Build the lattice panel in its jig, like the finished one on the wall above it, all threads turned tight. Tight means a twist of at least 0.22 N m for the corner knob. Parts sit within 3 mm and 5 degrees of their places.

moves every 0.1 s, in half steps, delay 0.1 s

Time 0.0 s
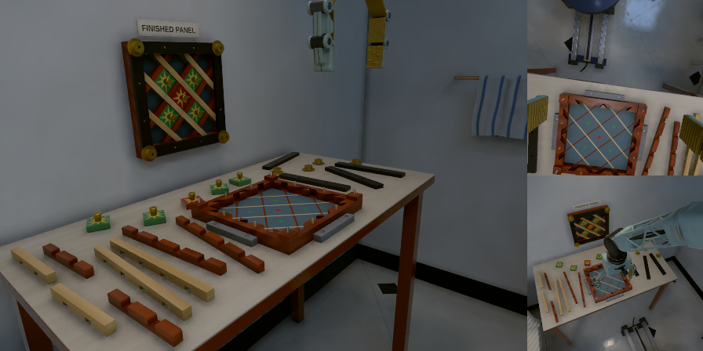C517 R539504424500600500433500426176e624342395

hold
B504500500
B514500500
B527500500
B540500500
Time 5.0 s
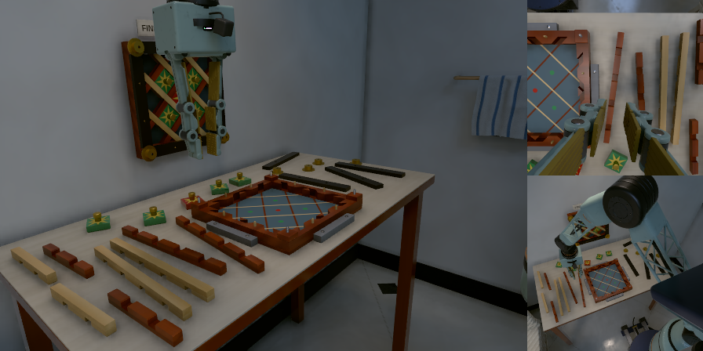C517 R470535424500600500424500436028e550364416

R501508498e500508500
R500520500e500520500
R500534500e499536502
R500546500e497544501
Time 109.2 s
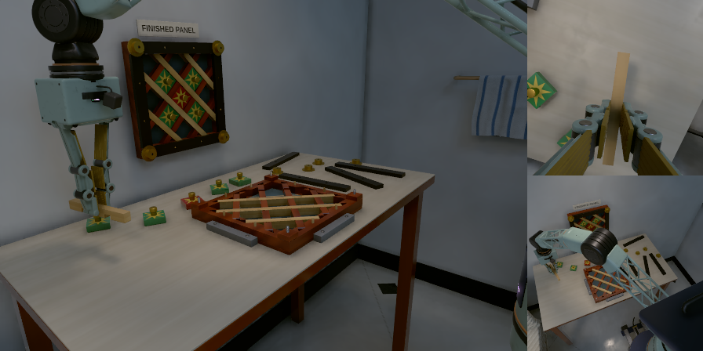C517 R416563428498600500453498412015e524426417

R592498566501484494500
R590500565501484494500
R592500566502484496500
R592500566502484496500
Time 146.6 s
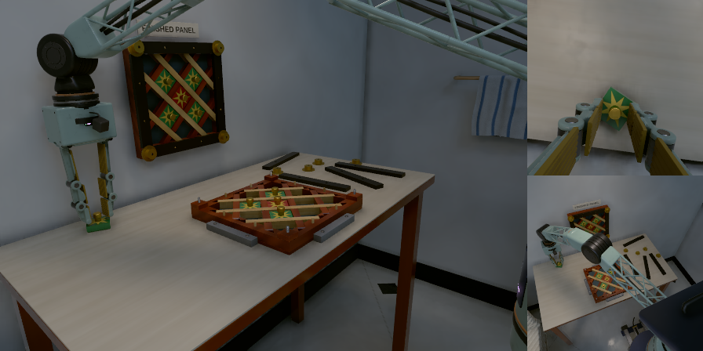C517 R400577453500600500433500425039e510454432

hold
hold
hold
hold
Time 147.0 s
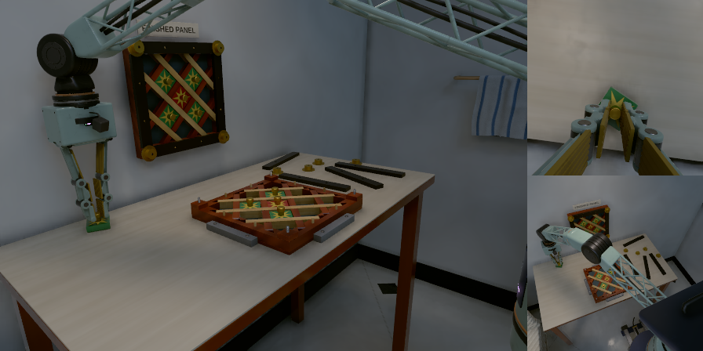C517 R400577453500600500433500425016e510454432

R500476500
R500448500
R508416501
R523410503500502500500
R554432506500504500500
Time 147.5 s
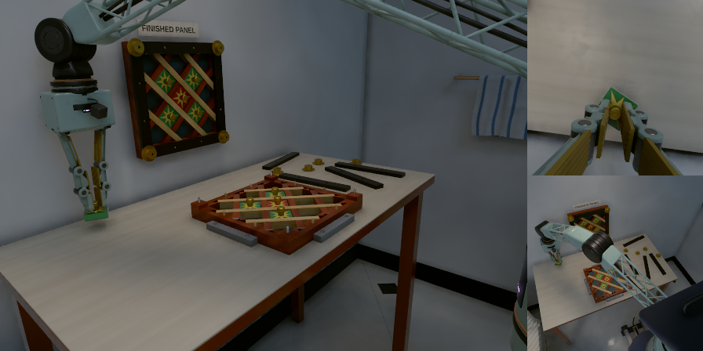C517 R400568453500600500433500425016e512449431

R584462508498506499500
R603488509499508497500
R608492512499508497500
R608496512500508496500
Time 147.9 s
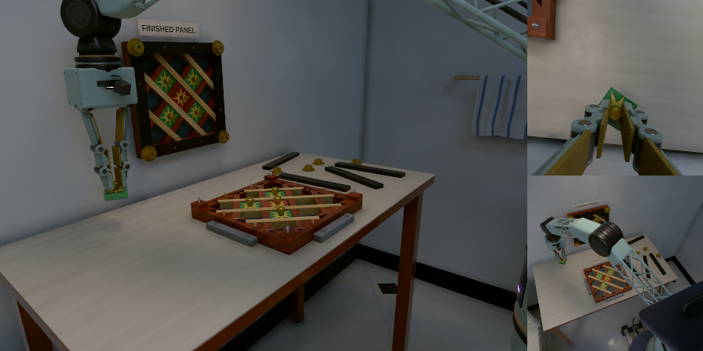C517 R413559454498600500431499428016e524429432

R608498512500508496500
R606500511499508493500
R606498511499508493500
R605498510500508496500
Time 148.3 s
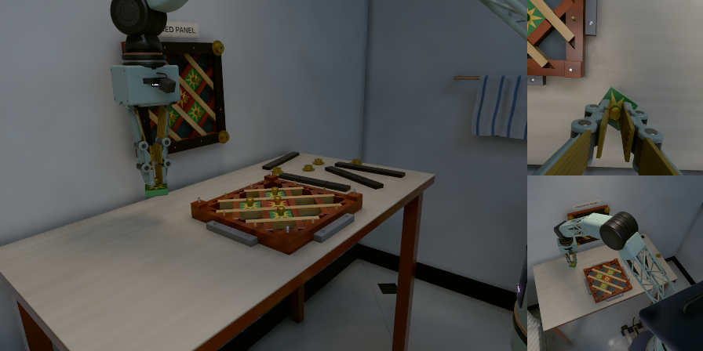C517 R438559457497600500426498432016e538412433

R606498511500508496500
R606500511500508496500
R606500511498508495500
R606498511500508496500
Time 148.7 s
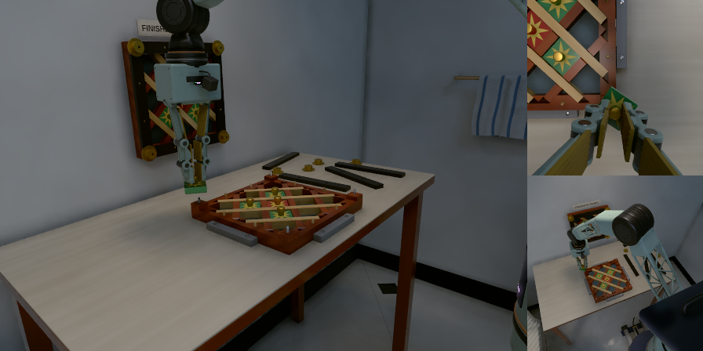C517 R461559459497600500423498437016e551400434

R607498514500508496500
R606500511501508494500
R606500513501508494500
R604500512500508496500
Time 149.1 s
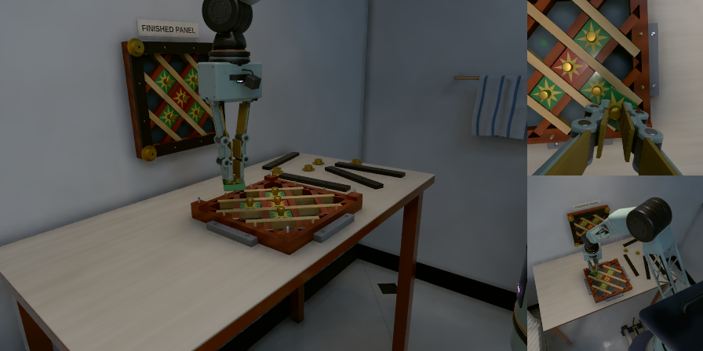C517 R483559461498600500419498441016e564390435

R606498511500508496500
R606498511500508496500
R606502511500508496500
R597516511500508496500
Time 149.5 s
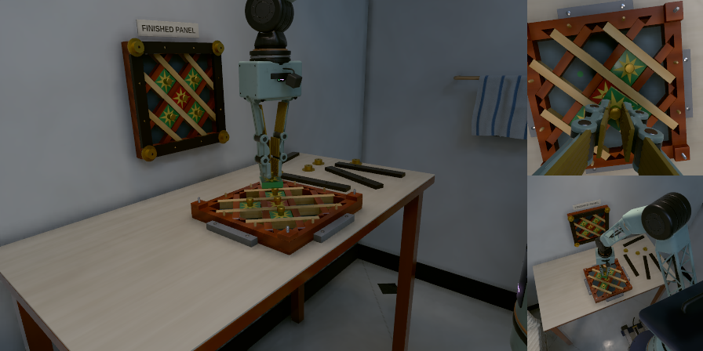C517 R502559463498600500416498446016e576382436

R585530510500506496500
R553542508
R523542503
R504530500
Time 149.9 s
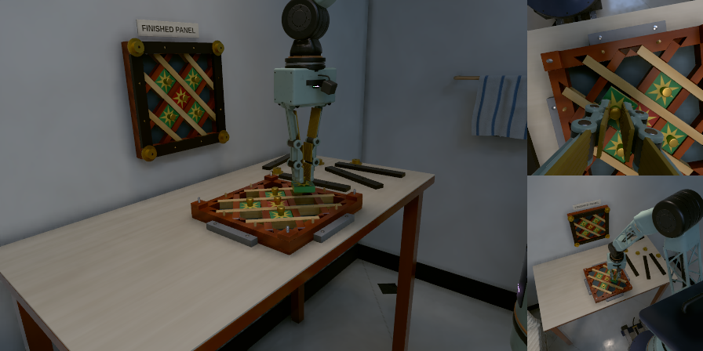C517 R522563465498600500413498450016e582380438

hold
hold
R497498501
hold
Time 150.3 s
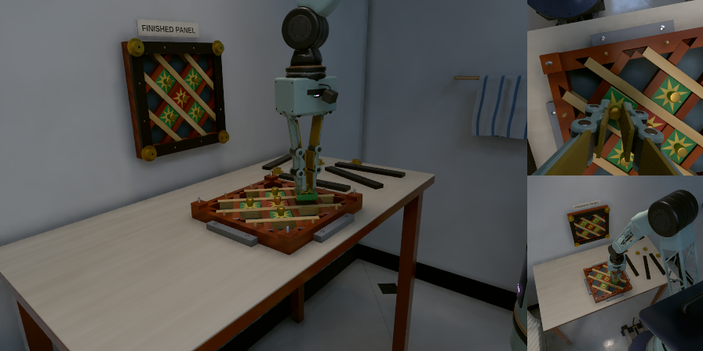C517 R523568465500600500414500450016e579382440

hold
R500506500
R500514500
R500518500
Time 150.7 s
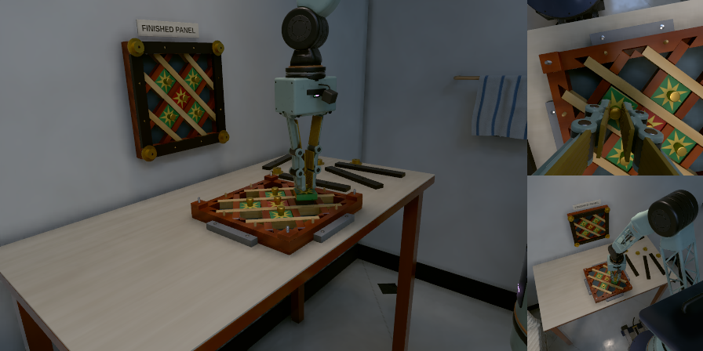C517 R523568465500600500414500450016e578382440

R500516500
R500518500
R500522500
R500522500
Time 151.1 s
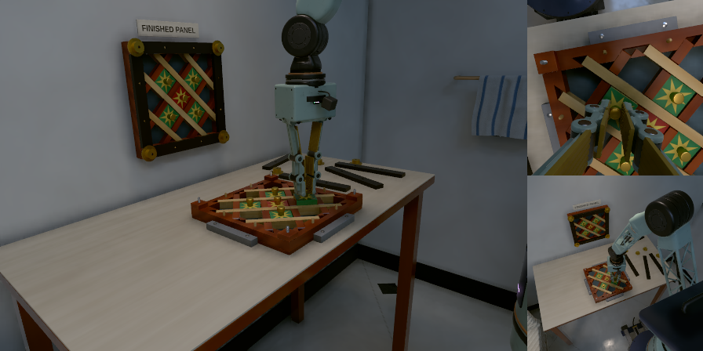C517 R523572465500600500414500450016e575384441

R500516500
R500510500
hold
hold
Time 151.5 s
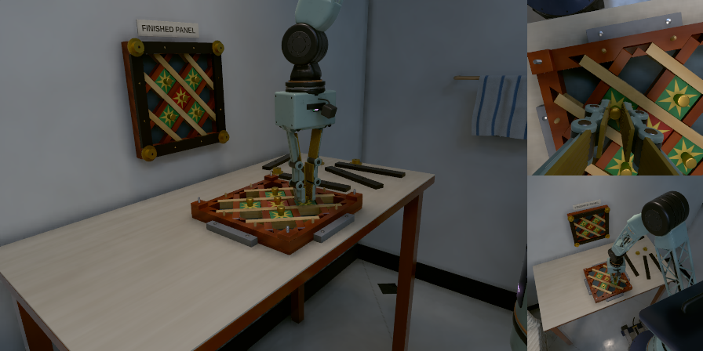C517 R523575465500600500414500450016e573386442

R500502500500500500511
hold
hold
hold
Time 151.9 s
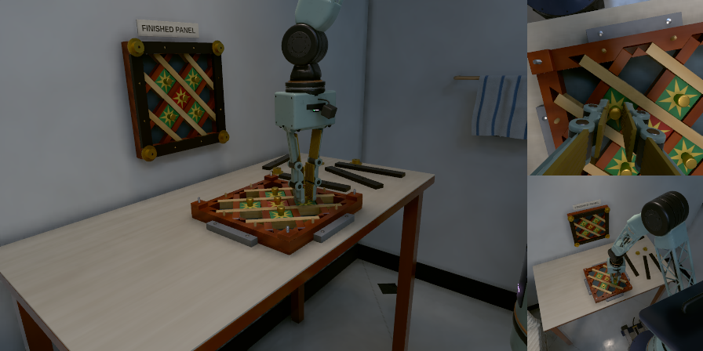C517 R523576465500600500414500450027e573386442

hold
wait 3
R502474501
R503448508
R508434532500494500500
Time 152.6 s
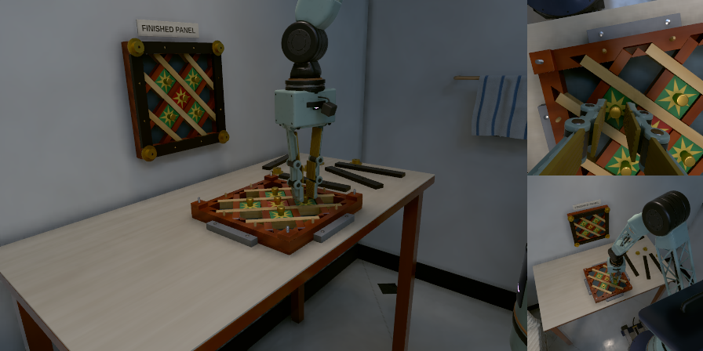C517 R523572466500600500414500450028e574385442

R512444564498488499514
R518464589498484499500
R521486603500484500500
R521502607501482498500
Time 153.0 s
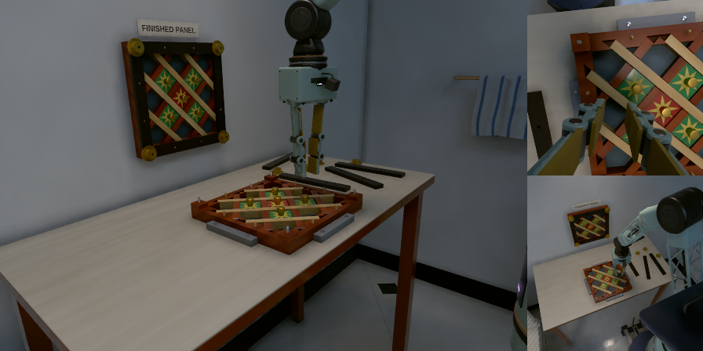C517 R526562479499600499418499442038e584380445

R522504610503480499500
R523500608503480499500
R523502608504482500500
R521508607505482498500
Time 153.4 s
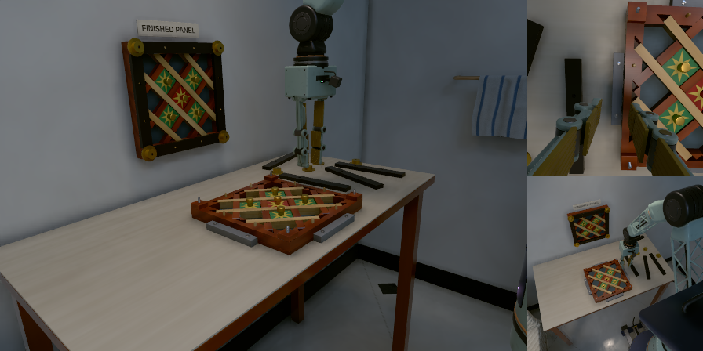C517 R530562499499600498426498433042e587383457

R520514600505482498500
R516524574504486500500
R510534542
R504524517
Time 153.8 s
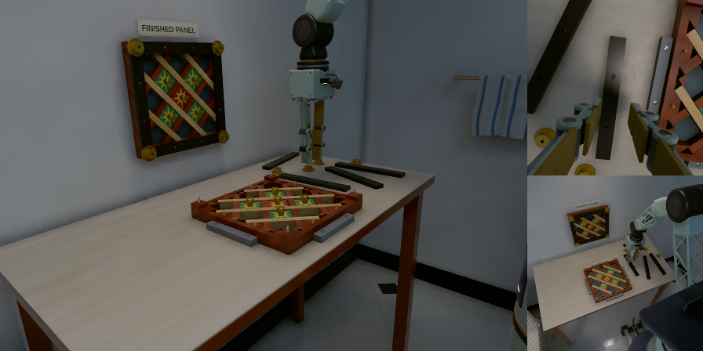C517 R535566519499600498435498424042e588388469

R500512504
hold
R500500500503498499500
R500500500
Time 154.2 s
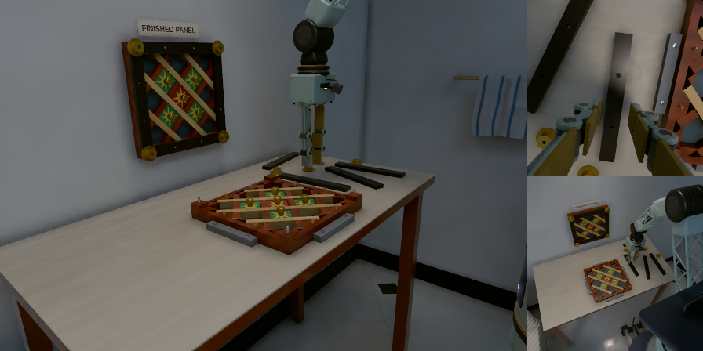C517 R535568520500600500435499424042e587390471

hold
hold
hold
R500520500
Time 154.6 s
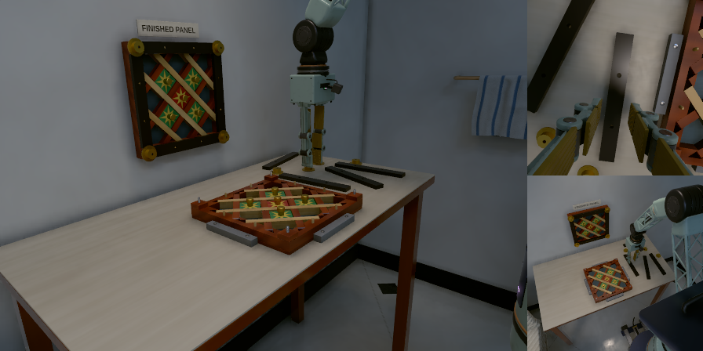C517 R535568520500600500436500423042e587389471

R500540500
R497554501
R500550500
R500546500
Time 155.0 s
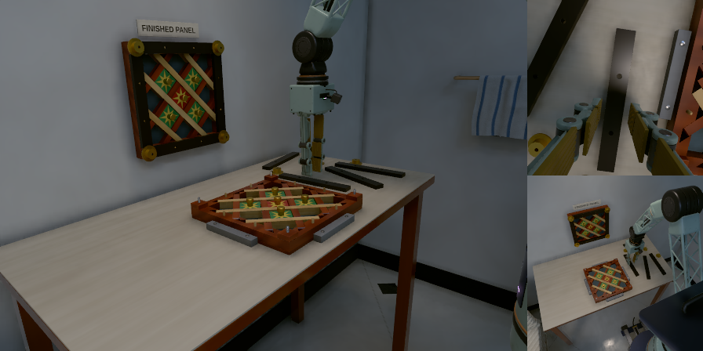C517 R535576521500600500436500424042e583393474

R501536498
R500520500
hold
hold
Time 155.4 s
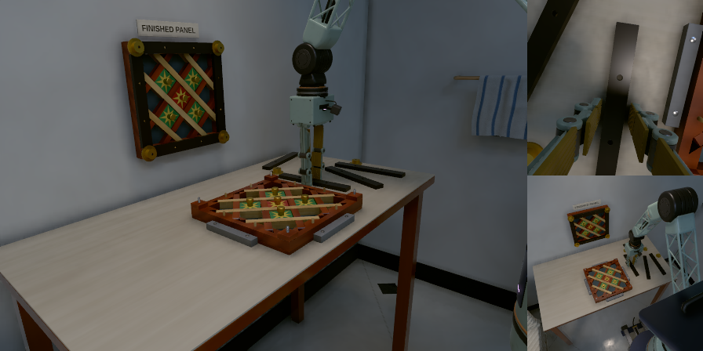C517 R535582521500600500436500424042e579397478

R500500500500502500460
R500500500500502500460
R500500500500500500460
hold
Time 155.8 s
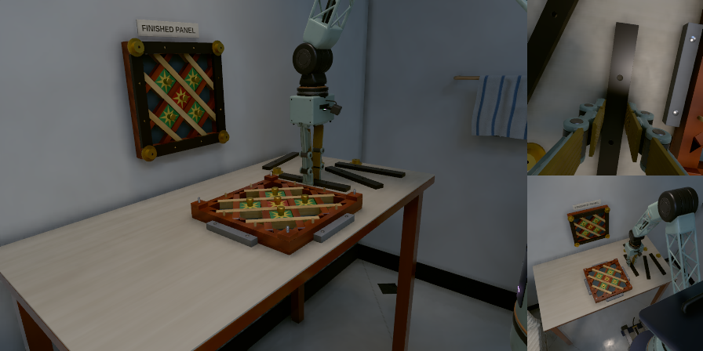C517 R535582521500600500435500424030e579397478

hold
hold
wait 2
R500478500
R498454499
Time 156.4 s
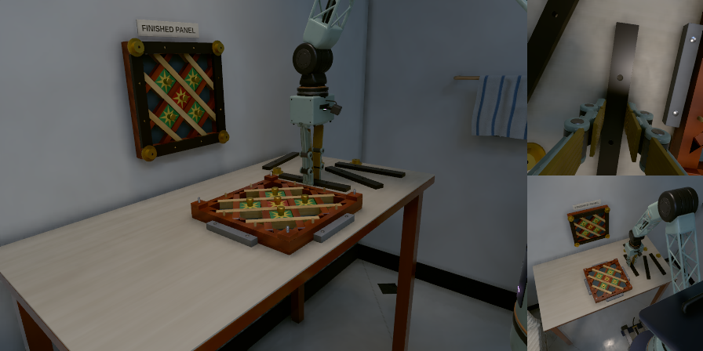C517 R535582521500600500435500424029e579397478

R500426496
R497420486
R492430457
R484456430498502499500
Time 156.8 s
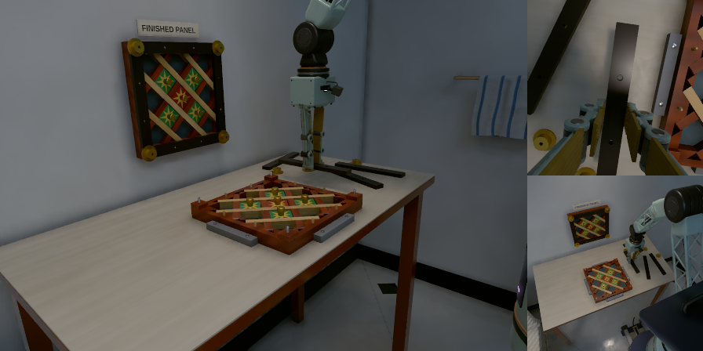C517 R535567518499600501435500424029e586390471

R481480413
R479494406498502499500
R479508406
R482518416497502501500
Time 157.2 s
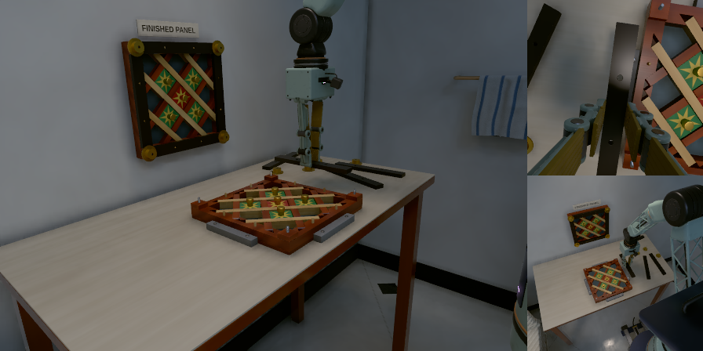C517 R530563500500600502434501425029e587384458

R488530442496502500500
R493534471
R498526490
hold
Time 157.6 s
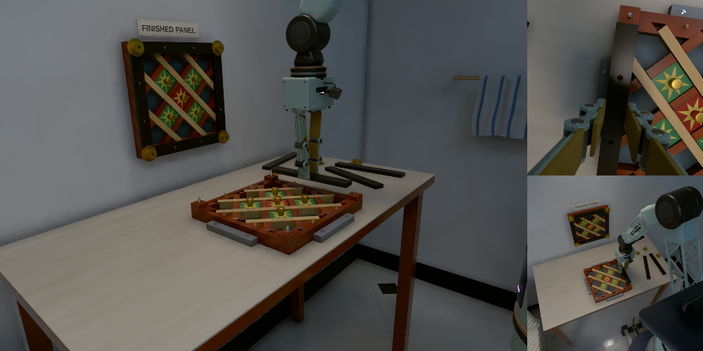C517 R528568490501600501433501425029e581385454

hold
hold
R500508500
R500514500
